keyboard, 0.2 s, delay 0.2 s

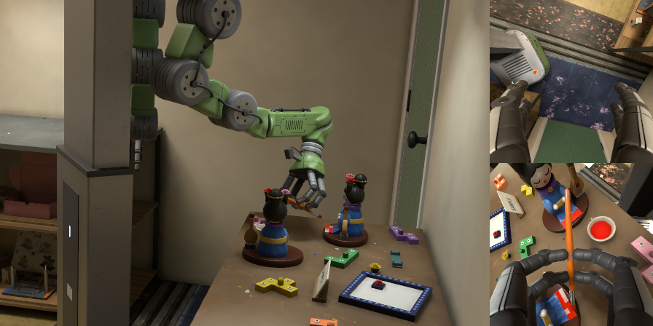R 169 498 1596, -18 82 -55, -69 29 66, 4, tips 18 -11 129, 18 9 129, -18 10 129, -18 -11 129. L -348 524 2103, 0 100 0, -10 0 100, 126, tips 18 74 147, 18 -74 147, -18 -74 147, -18 74 147. Base. Camera 1385, 1 23 97, 100 -6 0

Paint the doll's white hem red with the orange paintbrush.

R> d7 f3 w2 x4
